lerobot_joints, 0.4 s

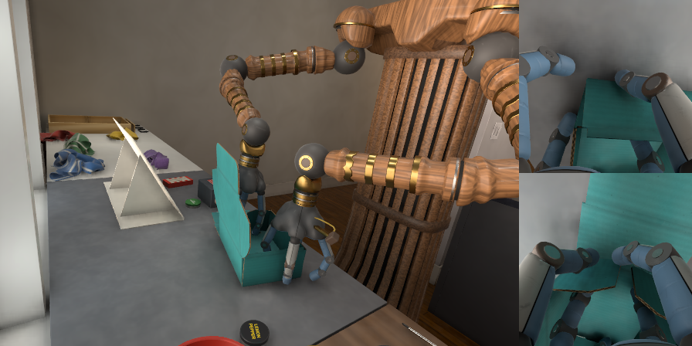R joints 37 80 -118 109 61 -66 -52, 610 -113 904, 14 0 -99, -69 72 -10, 73, tips 0 -24 179, 25 0 179, 0 69 190, -25 0 178. L joints 46 62 -107 107 55 -83 -71, 591 134 883, 5 0 -100, 74 67 4, 71, tips 0 30 186, 60 -1 175, 8 -61 175, -39 -4 180. Torso joints 476. Base. Camera 1061 598 1323, -57 -77 -29, -82 56 11
{"right_j1.pos": 36.8, "right_j2.pos": 79.9, "right_j3.pos": -117.9, "right_j4.pos": 108.8, "right_j5.pos": 61.3, "right_j6.pos": -66.5, "right_j7.pos": -52.2, "right_grip.pos": 37, "right_thumb_x.pos": 0.0, "right_thumb_y.pos": -24.3, "right_thumb_z.pos": 178.9, "right_index_x.pos": 25.2, "right_index_y.pos": -0.4, "right_index_z.pos": 179.1, "right_middle_x.pos": -0.1, "right_middle_y.pos": 68.5, "right_middle_z.pos": 189.5, "right_ring_x.pos": -25.3, "right_ring_y.pos": -0.1, "right_ring_z.pos": 178.4, "left_j1.pos": 46.3, "left_j2.pos": 62.1, "left_j3.pos": -106.9, "left_j4.pos": 107.3, "left_j5.pos": 55.2, "left_j6.pos": -82.5, "left_j7.pos": -71.0, "left_grip.pos": 37, "left_thumb_x.pos": 0.0, "left_thumb_y.pos": 30.5, "left_thumb_z.pos": 185.8, "left_index_x.pos": 60.0, "left_index_y.pos": -1.0, "left_index_z.pos": 175.2, "left_middle_x.pos": 8.0, "left_middle_y.pos": -60.5, "left_middle_z.pos": 175.1, "left_ring_x.pos": -38.8, "left_ring_y.pos": -3.7, "left_ring_z.pos": 179.7, "t1.pos": 475.9, "forward.pos": 0.0, "left.pos": 0.0, "turn_left.pos": 0.0}

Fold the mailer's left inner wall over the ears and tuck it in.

{"right_j1.pos": 36.8, "right_j2.pos": 80.0, "right_j3.pos": -117.9, "right_j4.pos": 108.9, "right_j5.pos": 61.3, "right_j6.pos": -66.5, "right_j7.pos": -52.2, "right_grip.pos": 47, "right_thumb_x.pos": 0.0, "right_thumb_y.pos": -24.0, "right_thumb_z.pos": 178.7, "right_index_x.pos": 25.4, "right_index_y.pos": -0.2, "right_index_z.pos": 178.4, "right_middle_x.pos": -0.1, "right_middle_y.pos": 88.1, "right_middle_z.pos": 186.8, "right_ring_x.pos": -24.9, "right_ring_y.pos": 0.5, "right_ring_z.pos": 177.9, "left_j1.pos": 46.5, "left_j2.pos": 62.1, "left_j3.pos": -106.9, "left_j4.pos": 107.2, "left_j5.pos": 55.2, "left_j6.pos": -82.3, "left_j7.pos": -71.1, "left_grip.pos": 35, "left_thumb_x.pos": 0.0, "left_thumb_y.pos": 27.2, "left_thumb_z.pos": 184.8, "left_index_x.pos": 60.4, "left_index_y.pos": -1.0, "left_index_z.pos": 175.3, "left_middle_x.pos": 8.2, "left_middle_y.pos": -60.1, "left_middle_z.pos": 175.1, "left_ring_x.pos": -32.4, "left_ring_y.pos": 0.6, "left_ring_z.pos": 177.2, "t1.pos": 475.9, "forward.pos": 0.0, "left.pos": 0.0, "turn_left.pos": 0.0}
